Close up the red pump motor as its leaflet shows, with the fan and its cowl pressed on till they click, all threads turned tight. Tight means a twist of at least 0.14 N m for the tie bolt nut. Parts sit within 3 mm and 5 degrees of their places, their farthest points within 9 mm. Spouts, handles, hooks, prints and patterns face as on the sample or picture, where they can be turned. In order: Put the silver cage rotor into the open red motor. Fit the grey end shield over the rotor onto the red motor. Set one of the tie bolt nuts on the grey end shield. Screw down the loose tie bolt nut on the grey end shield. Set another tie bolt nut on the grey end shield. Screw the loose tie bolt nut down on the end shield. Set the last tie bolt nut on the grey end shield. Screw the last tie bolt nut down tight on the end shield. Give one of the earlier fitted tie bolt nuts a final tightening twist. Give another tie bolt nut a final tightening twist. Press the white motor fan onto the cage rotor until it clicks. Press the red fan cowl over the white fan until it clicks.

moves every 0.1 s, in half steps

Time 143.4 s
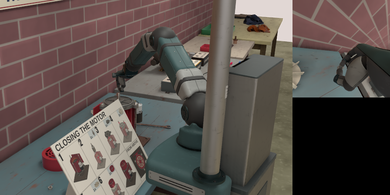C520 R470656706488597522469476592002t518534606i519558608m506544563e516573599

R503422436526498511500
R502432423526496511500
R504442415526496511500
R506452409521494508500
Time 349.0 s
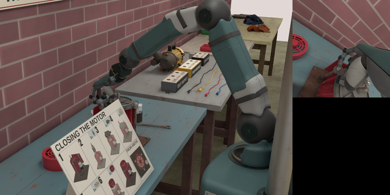C520 R460635591498600501421497561000t513535607i525555608m507545570e547539529

Rt508509495i496493495
Rt508510494
Rt507510494i497492495
Rt507510495
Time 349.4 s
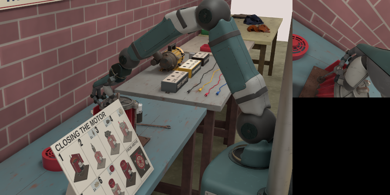C520 R460635591498600501421497561002t517534607i520557609m507545570e547539529

Rt504499500i498501500
Rt503498499i499504499
Rt502497499i499506499
Rt499498500i501504500
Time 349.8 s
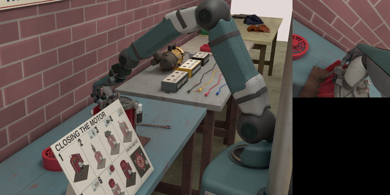C520 R460636591498600501421498561006t520532606i518561608m507545570e547539529

Rt494499500i506501500
Rt490501500i510498500
Rt490502500i509497500
Rt494503500i504496500
